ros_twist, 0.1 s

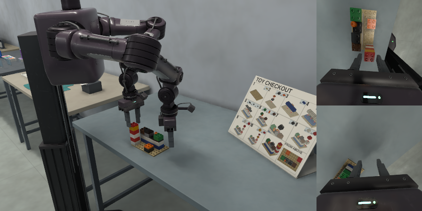R 406 -136 93, 0 0 -100, -4 -100 0, 44. L 242 16 118, 0 0 -100, -75 -67 0, 44. Base. Camera 376 -1151 658, -1 93 -37, 100 -1 -7

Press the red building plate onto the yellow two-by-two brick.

right_twist: {linear: {x: 0.000, y: 0.000, z: 0.000}, angular: {x: 0.00, y: 0.00, z: 0.00}}
right_gripper: {position: 0.044}
left_twist: {linear: {x: 0.002, y: 0.020, z: 0.109}, angular: {x: 0.00, y: 0.00, z: 0.00}}
left_gripper: {position: 0.044}
cmd_vel: {linear: {x: 0.000, y: 0.000}, angular: {z: 0.00}}
